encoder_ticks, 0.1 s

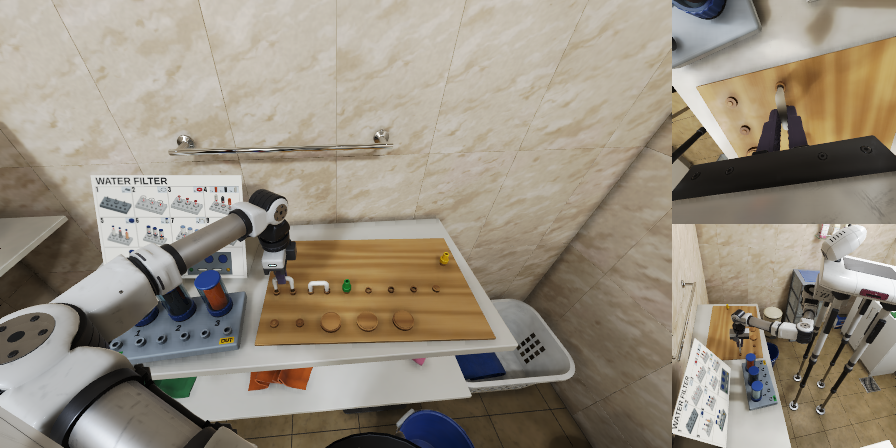R joints -93 97 94 106 84 84 55, 614 313 897, 0 0 -100, 93 37 0, 11. Torso joints 629. Base. Head 20 39. Camera 250 29 1432, 73 27 -63, 34 -94 0
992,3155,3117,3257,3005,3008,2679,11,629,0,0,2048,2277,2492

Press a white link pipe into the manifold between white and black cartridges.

990,3174,3094,3253,2979,3027,2683,6,629,0,0,2048,2277,2492
